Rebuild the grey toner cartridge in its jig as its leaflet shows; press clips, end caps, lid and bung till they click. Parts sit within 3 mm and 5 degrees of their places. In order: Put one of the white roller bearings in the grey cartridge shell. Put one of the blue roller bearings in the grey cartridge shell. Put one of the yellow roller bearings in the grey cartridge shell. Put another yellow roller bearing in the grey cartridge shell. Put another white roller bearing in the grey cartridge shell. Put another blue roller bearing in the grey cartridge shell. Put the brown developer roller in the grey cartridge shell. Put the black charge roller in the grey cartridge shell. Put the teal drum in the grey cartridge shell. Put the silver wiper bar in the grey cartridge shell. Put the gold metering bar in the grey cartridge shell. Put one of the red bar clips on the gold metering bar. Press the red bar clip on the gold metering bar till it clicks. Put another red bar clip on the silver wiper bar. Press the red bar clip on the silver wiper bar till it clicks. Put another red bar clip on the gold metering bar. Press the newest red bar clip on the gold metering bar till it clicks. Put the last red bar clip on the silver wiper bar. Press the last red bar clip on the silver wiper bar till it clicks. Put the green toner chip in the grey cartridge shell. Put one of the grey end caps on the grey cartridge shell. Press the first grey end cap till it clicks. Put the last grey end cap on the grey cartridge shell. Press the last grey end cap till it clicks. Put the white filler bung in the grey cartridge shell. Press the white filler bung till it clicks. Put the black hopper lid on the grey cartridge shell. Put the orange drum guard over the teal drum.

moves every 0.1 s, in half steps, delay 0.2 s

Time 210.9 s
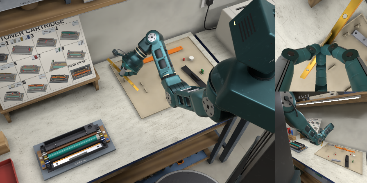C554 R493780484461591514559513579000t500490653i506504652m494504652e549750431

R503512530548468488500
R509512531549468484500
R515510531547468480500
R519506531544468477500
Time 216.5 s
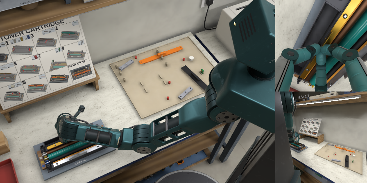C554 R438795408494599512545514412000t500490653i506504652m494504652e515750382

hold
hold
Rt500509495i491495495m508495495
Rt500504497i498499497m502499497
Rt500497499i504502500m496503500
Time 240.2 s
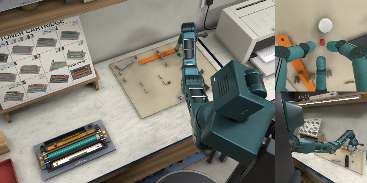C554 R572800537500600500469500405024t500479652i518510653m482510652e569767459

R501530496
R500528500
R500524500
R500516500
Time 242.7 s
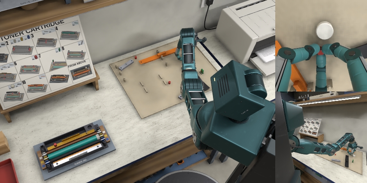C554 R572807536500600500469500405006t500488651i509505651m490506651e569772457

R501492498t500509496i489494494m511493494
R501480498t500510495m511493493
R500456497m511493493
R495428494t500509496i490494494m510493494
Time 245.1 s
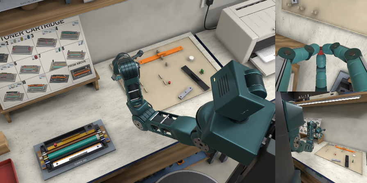C554 R489772472491595529519530406007t500488652i509505652m489506651e518784425

R416502412496476499500m510492494
R418502409494474498500t500509496i490494494m510492494
R420504405492474497500m510492494
R426508402491474496500m510492494
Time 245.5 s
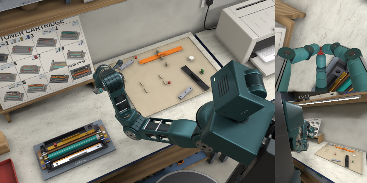C554 R472772456487596525533528410006t500488652i509505652m489506651e508782413

R430508400491472496500i491494494m509492494
R435510399489470495500t500508496i492494495m509492495
R439512394489468492500i492495495m508492495
R445512391490468490500i492494495m509492495
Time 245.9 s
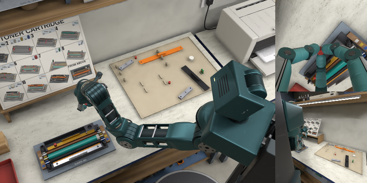C554 R453774433486598516554521418007t500488652i509505652m489506651e501779402

R452516389489468487500t500509495i490494494m510491493
R459520386490466483500t500508496i492495496m508492495
R459524386492462484500i491494495m509491494
R455530391494460488500t500510495i489493494m511490493
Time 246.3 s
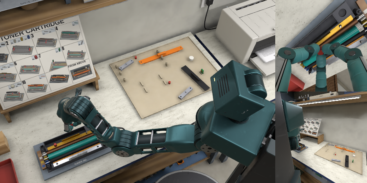C554 R441777409493600505573509432007t500488652i509505652m489506651e496776391

R452542403495460494500i488492492m511490492
R452558416497462498500i489493493m511490493
R463564439499468502500m511490493
R480556466500480503500m511490493
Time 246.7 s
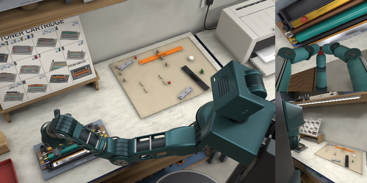C554 R432783389501600501588500453006t500488652i509505652m489506651e494773380

R491538489500490503500m511490493
R498518499499496502500t500508496i492494495m509491494
Rt500507497i494496497m507493496
Ri494496497m507493496
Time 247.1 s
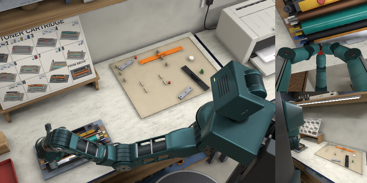C554 R427795380501600501595500469006t500488652i509505652m489506651e496776376

Rm507493495
Ri494496496m506493495
Rt500506497i496497497m505494496
R502504501i496497498m505494497
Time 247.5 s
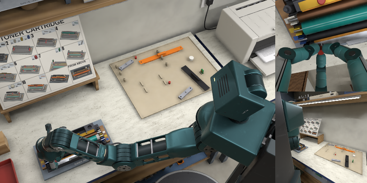C554 R427795380500600500595500469007t500488652i510506652m489506651e496777377

R502508501i495496497m506493496
R502510501t500508496i493495496m507492495
R502510501501500498500i493495496m507492495
R500510500i493495496m507492495
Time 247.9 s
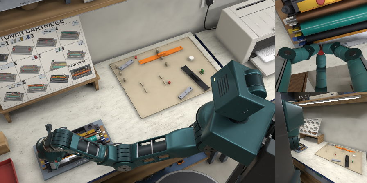C554 R427796380500600500595500469007t500488652i510506652m489506651e497778377

R500510500i493495496m508492495
Ri492495496m508492495
Rm508492495
Ri493495496m508492495
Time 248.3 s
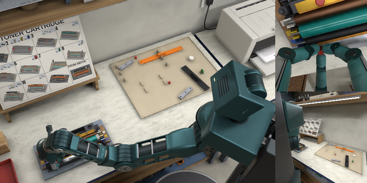C554 R427798380501600501595499469007t500488652i510506652m489506651e497779377

Ri493495496m508492495
Rt500506497i495496497m506494496
Rt500502499i498499499m502498499
Rt500499500i501500500m499500500
Rt500499500i501501500m499501500
Rt500498500i502501500m498501500
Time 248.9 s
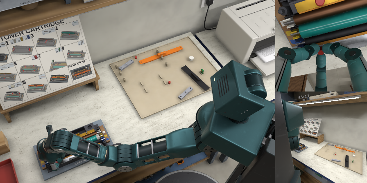C554 R427798380501600501595499469008t500488652i510506652m489506651e497779377

Rt500498500i502501500
hold
Rt500498500i502501500
Ri502501500
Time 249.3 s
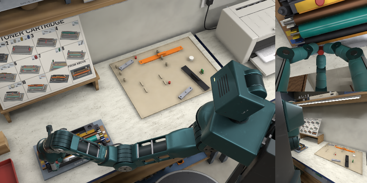C554 R427798380501600501595499469012t500485652i512507652m487508652e497779377

Ri502501500m499501500
hold
hold
R500496500
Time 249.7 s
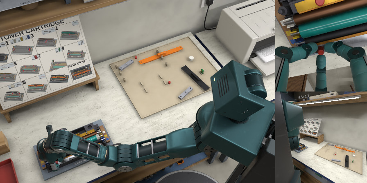C554 R427798380501600501595499469015t500484652i514508652m486508652e497779377

R500490500
R500484500
R500482500m500500501
R500482500
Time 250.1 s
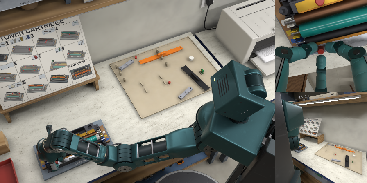C554 R427797380501600501595499469017t500483652i515508652m486508652e497778377

hold
R500496500
hold
hold
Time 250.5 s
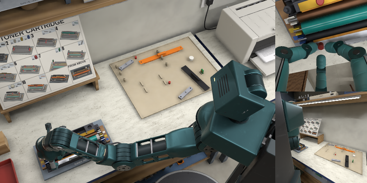C554 R427794380501600501595500469017t500483652i515508652m485508653e496776376

Rt500504500i496498500m505497500
hold
Rt500504500i496498500
Rt500504500i496498500m505497499
Rt500504500i496498500m505497500
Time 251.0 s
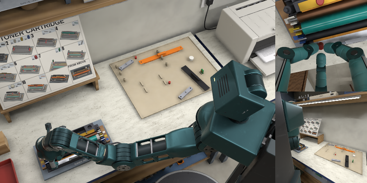C554 R427794380501600501595499469009t500487652i512507652m489506653e496776376

Rt500504500i496498500
Rt500504500i496497500m504498500
Rt500505500i495497500
Rt500504498i494497497m507496496
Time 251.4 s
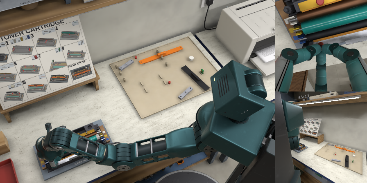C554 R427794380501600501595499469001t500491653i508505653m493504653e496776376

R500502500t500514492i481489487m520489487
R498504499t500525483i469482473m532482473
R498510499t500532477i463478462m538478461
R500512500t500531477m538478461
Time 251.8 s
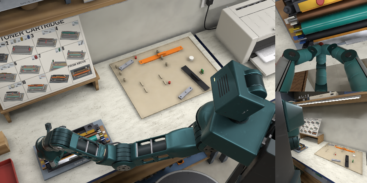C554 R427794380501600501595499469000t500493652i506503653m494503653e496776376

R502512501
R502512501
hold
hold
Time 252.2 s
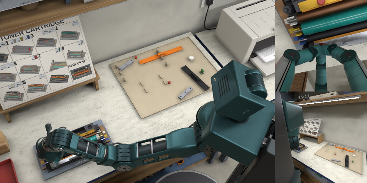C554 R427795380500600501595500469000t500494652i505503652m495503652e496777376

R500508500t500527480i467481468m534480467
R500502500t500513490i481489484m519489484
R502498501t500495499i502501497m498501497
R500494500t500489501i509505500m490506500
R500492500i509505501
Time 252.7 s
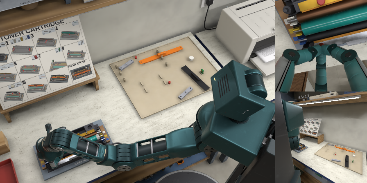C554 R427795380501600501595499469000t500493651i506503652m494503652e496777376

hold
hold
hold
R500482510499504502500
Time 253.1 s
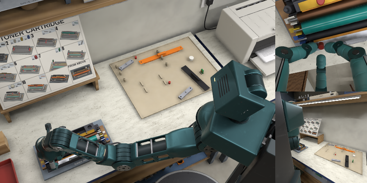C554 R427794380501600501595499469017t500483653i514508652m485508652e496776376

R501464523499508502500
R502448551500514503500
R506444576502520504500
R514444597503526507500
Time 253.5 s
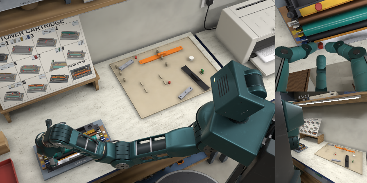C554 R427789383500600500594500465018t500483653i515509652m485509653e495775378

R528454604503528507500
R542462605503530507500
R555470602503530507500
R567476595506534509500
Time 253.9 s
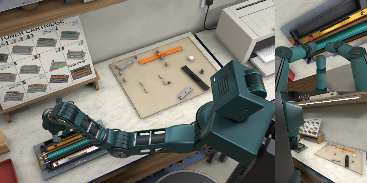C554 R432778404495600503585505448018t500483653i515509652m485509653e493771387

R577480588509536511500
R581482583515536516500
R581480583520536520500
R582482584517536517500
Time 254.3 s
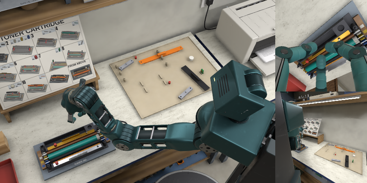C554 R447773424488599509568515429018t500483653i515509652m485509653e497775397

R580488588515534511500
R572494594509530504500
R564498599503524500500
R562502602494522495500
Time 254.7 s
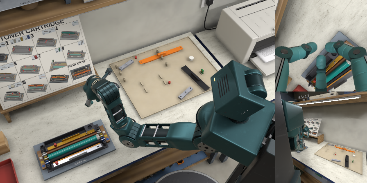C554 R465770442481595525546531417018t500483653i515509652m485509653e504782404

R562506602489520492500
R556506600489518492500
R547504596494514495500
R533506573498508499500
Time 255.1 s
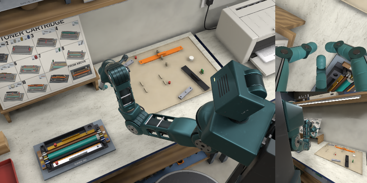C554 R479771464489597522533525409018t500483653i515509652m485509653e510781419

R520512547500504500500
R509508521
hold
hold
